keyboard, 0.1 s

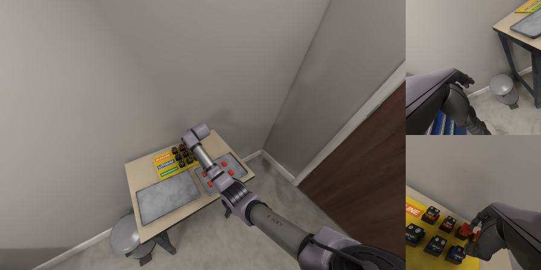R -69 643 587, -3 100 6, -38 -7 92, 18, tips 15 25 125, 23 72 128, 5 43 74, -11 40 66, -27 37 60. L -394 662 -90, 0 100 0, 66 0 -75, 96, tips 15 12 123, 26 -105 124, 5 -106 125, -16 -106 122, -40 -102 103. Base. Head -41 45. Camera 721, 0 70 71, 100 0 0

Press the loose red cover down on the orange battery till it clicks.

R> d10 s5 q5 x1 index 0 -1 -1
